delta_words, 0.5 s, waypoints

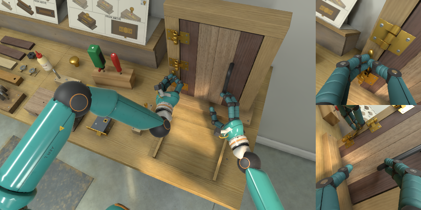R 153 748 441, -28 -2 96, 44 -89 11, 75, tips 0 -46 146, 12 45 146, -12 48 147. L -10 730 555, 22 16 96, 91 -38 -14, 0, tips 0 5 144, 12 -5 146, -12 -6 146. Base. Camera 1714, -8 86 51, 100 10 0

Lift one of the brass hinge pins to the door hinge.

R right 2 down 6 away 3 tipnear 1 tipleft 1 close 3i500538492m500457490 L left 3 away 3 cw 1t500498499i500501500m500501499 B500500500
